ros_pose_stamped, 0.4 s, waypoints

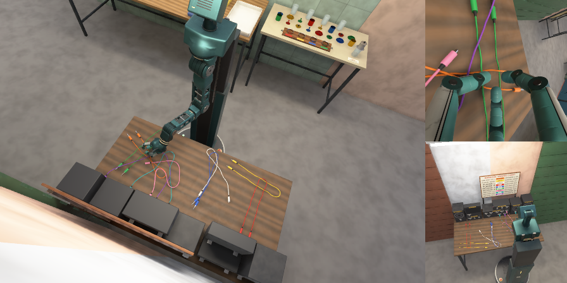R 417 -194 78, 24 -71 -66, -71 -59 38, 20, tips 0 -19 153, 16 9 153, -16 9 153. Base. Camera 870 305 1374, -47 -10 -88, -39 91 11
pose: {position: {x: 0.4168, y: -0.1940, z: 0.0782}, orientation: {x: 0.854, y: -0.317, z: 0.260, w: 0.320}}
gripper: {position: 0.0204}
thumb: {thumb_x: 0.0000, thumb_y: -0.0186, thumb_z: 0.1525}
index: {index_x: 0.0161, index_y: 0.0093, index_z: 0.1526}
middle: {middle_x: -0.0159, middle_y: 0.0092, middle_z: 0.1526}
base: {forward: 0.0000, left: 0.0000, turn_left: 0.000}

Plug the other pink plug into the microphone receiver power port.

pose: {position: {x: 0.4384, y: -0.1258, z: 0.0509}, orientation: {x: 0.855, y: -0.228, z: 0.329, w: 0.331}}
gripper: {position: 0.0208}
index: {index_x: 0.0162, index_y: 0.0098, index_z: 0.1527}
middle: {middle_x: -0.0164, middle_y: 0.0089, middle_z: 0.1527}
base: {forward: 0.0001, left: 0.0000, turn_left: 0.000}
